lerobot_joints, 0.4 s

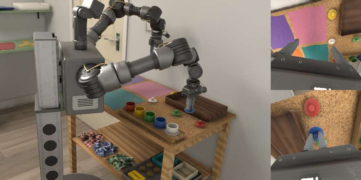R joints 114 11 -124 79 -66 29 -137, 606 -152 74, 0 0 -100, -92 -40 0, 17. L joints 137 22 -130 87 -74 44 146, 554 261 244, 0 0 -100, 0 -100 0, 110. Torso joints 595. Base. Camera -124 -1337 687, 31 88 -36, 95 -31 6
{"right_j1.pos": 114.2, "right_j2.pos": 10.6, "right_j3.pos": -123.8, "right_j4.pos": 78.7, "right_j5.pos": -65.7, "right_j6.pos": 28.5, "right_j7.pos": -136.5, "right_grip.pos": 15, "left_j1.pos": 137.3, "left_j2.pos": 21.8, "left_j3.pos": -130.1, "left_j4.pos": 87.0, "left_j5.pos": -74.5, "left_j6.pos": 43.9, "left_j7.pos": 145.6, "left_grip.pos": 100, "t1.pos": 595.3, "forward.pos": 0.0, "left.pos": 0.0, "turn_left.pos": 0.0}

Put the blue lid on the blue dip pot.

{"right_j1.pos": 120.5, "right_j2.pos": 19.7, "right_j3.pos": -118.9, "right_j4.pos": 97.9, "right_j5.pos": -68.8, "right_j6.pos": 26.0, "right_j7.pos": -128.5, "right_grip.pos": 13, "left_j1.pos": 137.3, "left_j2.pos": 21.7, "left_j3.pos": -130.1, "left_j4.pos": 87.0, "left_j5.pos": -74.5, "left_j6.pos": 44.0, "left_j7.pos": 145.6, "left_grip.pos": 100, "t1.pos": 595.2, "forward.pos": 0.0, "left.pos": 0.0, "turn_left.pos": 0.0}
